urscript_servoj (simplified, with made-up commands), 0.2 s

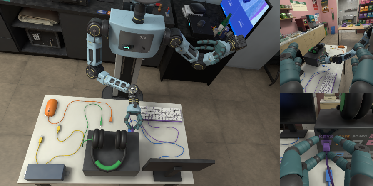R joints 21 5 -56 96 -46 -64 157, 561 19 112, 97 0 -25, 0 -100 0, 29, tips 19 -23 131, 19 23 131, -19 8 127, -19 -8 127. L joints 5 52 62 115 -41 95 -120, 292 344 484, 40 -91 -7, -91 -39 -15, 112, tips 19 66 131, 19 -66 131, -19 -66 131, -19 66 131. Torso joints 685. Base. Camera 982 -114 1084, -56 15 -82, 2 99 17
right: servoj([0.3627, 0.0804, -0.9754, 1.6740, -0.8064, -1.1207, 2.7411])
right: rq_move(188)
right: set_thumb([0.019, -0.023, 0.131])
right: set_index([0.019, 0.023, 0.131])
right: set_middle([-0.019, 0.008, 0.127])
right: set_ring([-0.019, -0.008, 0.127])
left: servoj([0.0958, 0.9002, 1.0852, 2.0080, -0.7095, 1.6542, -2.1012])
left: rq_move(0)
left: set_thumb([0.019, 0.066, 0.131])
left: set_index([0.019, -0.066, 0.131])
left: set_middle([-0.019, -0.066, 0.131])
left: set_ring([-0.019, 0.066, 0.131])
set_torso([0.685])
set_base([0.000, 0.000, 0.0000])

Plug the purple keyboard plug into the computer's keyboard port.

right: servoj([0.3847, 0.0699, -0.9641, 1.6324, -0.8038, -1.0962, 2.7509])
right: rq_move(189)
right: set_thumb([0.019, -0.022, 0.131])
right: set_middle([-0.019, -0.013, 0.113])
right: set_ring([-0.019, 0.013, 0.113])
left: servoj([0.0955, 0.9018, 1.0785, 2.0040, -0.7123, 1.6523, -2.1061])
set_base([0.000, 0.000, 0.0001])
